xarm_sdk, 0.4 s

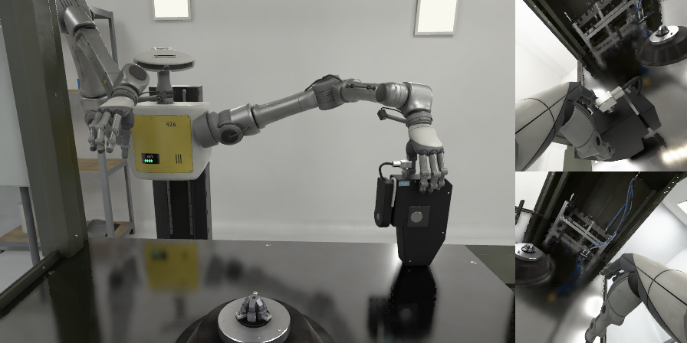R 591 44 326, 34 0 -94, 94 0 34, 104, tips 9 -10 133, 25 112 135, 7 113 135, -11 113 131. L 501 786 229, 0 0 -100, -100 -10 0, 72, tips 12 -8 134, 25 -96 136, 6 -96 135, -11 -96 131. Camera 1444 426 516, -96 -5 -27, -5 100 -1
right.set_servo_cartesian([591.2, 43.7, 326.4, 159.9, 0.1, 89.9])
right.set_gripper_position(850)
right.move_thumb(8.8, -10.0, 133.1)
right.move_index(24.9, 112.3, 134.9)
right.move_middle(6.5, 112.7, 135.3)
right.move_ring(-11.4, 113.1, 131.3)
left.set_servo_cartesian([500.9, 786.0, 229.1, 179.8, 0.0, -84.3])
left.set_gripper_position(594)
left.move_thumb(11.5, -7.5, 133.9)
left.move_index(24.7, -96.4, 135.5)
left.move_middle(6.3, -96.0, 135.3)
left.move_ring(-11.2, -95.9, 131.2)

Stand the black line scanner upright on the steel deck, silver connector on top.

right.set_servo_cartesian([591.5, 42.6, 326.1, 160.0, 0.0, 89.8])
right.move_thumb(8.8, -9.9, 133.1)
right.move_index(24.9, 112.2, 134.9)
right.move_middle(6.5, 112.7, 135.4)
right.move_ring(-11.4, 113.0, 131.4)
left.set_servo_cartesian([501.5, 785.0, 209.9, 179.9, 0.0, -84.4])
left.set_gripper_position(500)
left.move_thumb(12.0, -16.5, 133.9)
left.move_index(24.7, -89.2, 135.5)
left.move_middle(6.3, -90.5, 135.3)
left.move_ring(-11.2, -91.3, 131.2)
